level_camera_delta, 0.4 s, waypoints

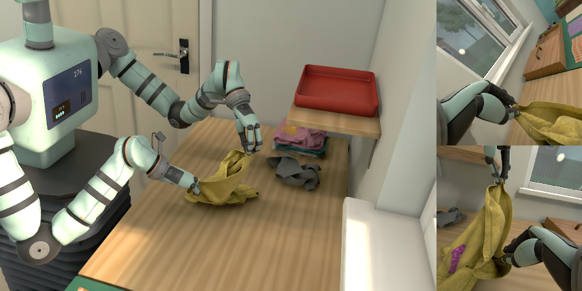R -45 608 775, 37 82 44, 80 -4 -59, 0, tips 12 36 105, 18 40 105, 3 40 106. L 89 484 782, 12 97 -20, -50 23 83, 0, tips 16 -35 104, 20 -47 105, 4 -46 105. Base. Camera 723, 1 52 86, 100 -2 0

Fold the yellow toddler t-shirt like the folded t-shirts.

R484479493489483508500t504525488i497485493m501490495 L515513484499507499500t499481491i497515493m500506497 B500500500
